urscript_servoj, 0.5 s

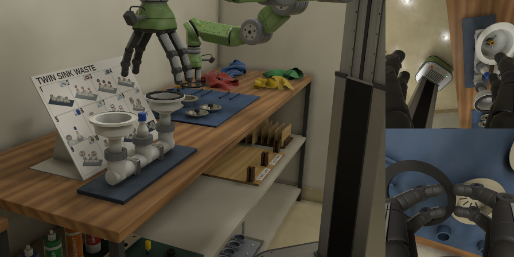R joints 58 7 30 58 141 116 7, 326 -587 71, 0 -1 -100, 24 97 -1, 10, tips 18 -14 130, 18 12 130, -18 13 131, -18 -14 131. L joints 7 50 25 34 126 140 -112, 679 269 309, 0 0 -100, 62 -78 0, 126, tips 18 74 147, 18 -74 147, -18 -74 147, -18 74 147. Torso joints 827. Base. Camera 888 1215 492, -28 -91 -31, -96 30 0
servoj([1.0098, 0.1240, 0.5197, 1.0127, 2.4628, 2.0253, 0.1301]) # right
rq_move(235) # right
set_thumb([0.018, -0.014, 0.130]) # right
set_index([0.018, 0.012, 0.130]) # right
set_middle([-0.018, 0.013, 0.131]) # right
set_ring([-0.018, -0.014, 0.131]) # right
servoj([0.1202, 0.8726, 0.4407, 0.5900, 2.2004, 2.4454, -1.9614]) # left
rq_move(0) # left
set_thumb([0.018, 0.074, 0.147]) # left
set_index([0.018, -0.074, 0.147]) # left
set_middle([-0.018, -0.074, 0.147]) # left
set_ring([-0.018, 0.074, 0.147]) # left
set_torso([0.827])
set_base([0.000, 0.000, 0.0000])

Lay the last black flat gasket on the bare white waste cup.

servoj([0.7541, -0.1188, 0.7131, 1.2215, 2.3159, 2.2854, 0.1224]) # right
rq_move(255) # right
set_thumb([0.018, -0.011, 0.129]) # right
set_index([0.018, 0.008, 0.128]) # right
set_middle([-0.018, 0.007, 0.128]) # right
set_ring([-0.018, -0.007, 0.128]) # right
servoj([0.1201, 0.8718, 0.4413, 0.5907, 2.2005, 2.4458, -1.9615]) # left
set_base([0.000, 0.000, -0.0003])
